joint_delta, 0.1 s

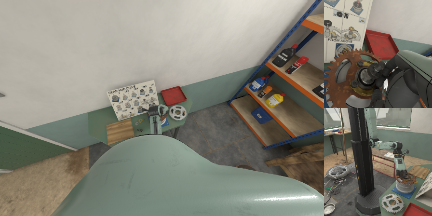R joints 9 1 103 -17 -77 31, 548 -114 142, -7 5 -100, 75 -65 -8, 1, tips 22 41 129, 25 68 131, 8 53 77, -13 50 69. Torso joints 826. Base. Head -14 58. Camera 97 -16 993, 52 -13 -84, -24 -97 0

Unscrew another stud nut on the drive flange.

R501501501500498503499t500502499i500497499m500500500r500500500 B500500500
